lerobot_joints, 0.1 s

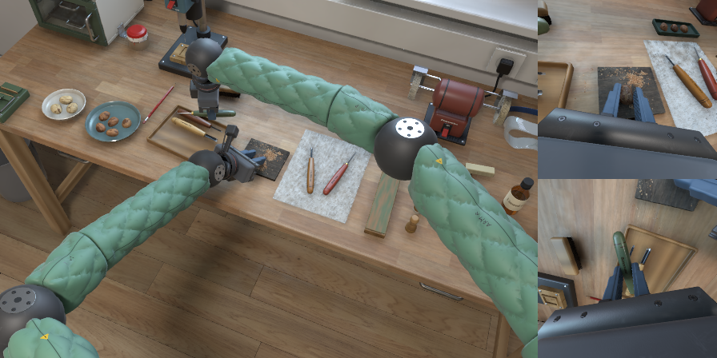R joints 86 4 -93 38 -97 80 -33, 1081 1 83, 13 -6 -99, -92 36 -14, 17. L joints 81 28 -102 83 101 -19 159, 940 -67 24, 37 -74 -57, -89 -45 0, 23. Torso joints 586. Camera 168 241 1075, 54 -24 -81, -38 -92 2
{"right_j1.pos": 86.1, "right_j2.pos": 3.8, "right_j3.pos": -93.1, "right_j4.pos": 38.3, "right_j5.pos": -97.2, "right_j6.pos": 80.0, "right_j7.pos": -32.8, "right_grip.pos": 16, "left_j1.pos": 80.9, "left_j2.pos": 27.8, "left_j3.pos": -101.5, "left_j4.pos": 82.6, "left_j5.pos": 101.0, "left_j6.pos": -18.8, "left_j7.pos": 159.3, "left_grip.pos": 21, "t1.pos": 586.4}

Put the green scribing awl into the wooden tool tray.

{"right_j1.pos": 86.1, "right_j2.pos": 1.4, "right_j3.pos": -93.5, "right_j4.pos": 37.5, "right_j5.pos": -97.6, "right_j6.pos": 81.4, "right_j7.pos": -21.2, "right_grip.pos": 0, "left_j1.pos": 80.9, "left_j2.pos": 27.8, "left_j3.pos": -101.6, "left_j4.pos": 82.6, "left_j5.pos": 101.0, "left_j6.pos": -18.8, "left_j7.pos": 159.3, "left_grip.pos": 19, "t1.pos": 586.4}
